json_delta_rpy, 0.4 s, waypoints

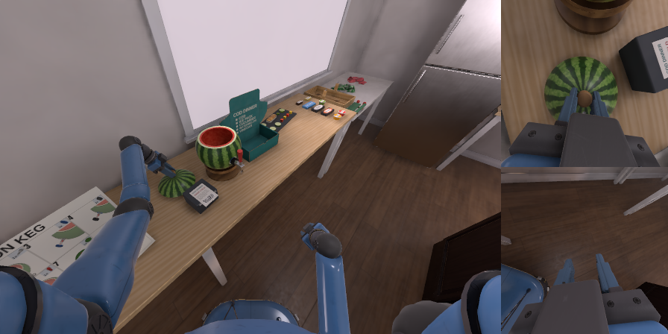R 427 -252 -12, 57 -6 -82, 53 -74 42, 42. L 678 401 89, 16 -39 -91, -93 -37 0, 27. Base. Camera 109 0 713, 70 0 -72, 0 -100 0

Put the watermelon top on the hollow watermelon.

{"right": {"position": {"x": 0.7, "y": 0.0, "z": -0.7}, "rotation": {"roll": 0.0, "pitch": 0.1, "yaw": 0.0}}, "left": {"position": {"x": 41.0, "y": -6.0, "z": 146.3}, "rotation": {"roll": 1.1, "pitch": -2.8, "yaw": 6.6}, "grip": 0.15}}
